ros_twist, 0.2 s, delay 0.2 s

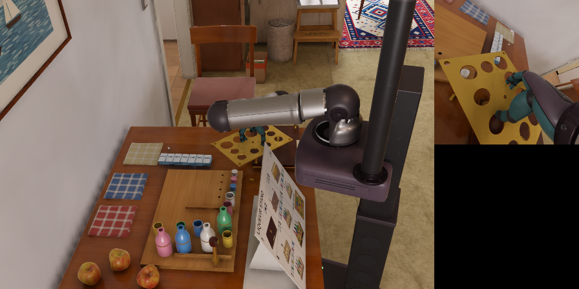R 410 -244 110, -3 1 -100, 100 -6 -3, 65, tips 16 9 125, 24 93 125, 7 84 125, -10 43 56, -22 42 51. Base. Camera -72 1106 1200, 34 -72 -61, -92 -38 -7

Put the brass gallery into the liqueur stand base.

twist: {linear: {x: -0.058, y: -0.104, z: -0.005}, angular: {x: 0.00, y: -0.02, z: 0.71}}
gripper: {position: 0.050}
thumb: {thumb_x: 0.000, thumb_y: 0.000, thumb_z: 0.000}
index: {index_x: 0.000, index_y: 0.000, index_z: 0.000}
middle: {middle_x: 0.000, middle_y: 0.000, middle_z: 0.000}
ring: {ring_x: 0.000, ring_y: 0.000, ring_z: 0.000}
little: {little_x: 0.000, little_y: 0.000, little_z: 0.000}
cmd_vel: {linear: {x: 0.000, y: 0.000}, angular: {z: 0.00}}
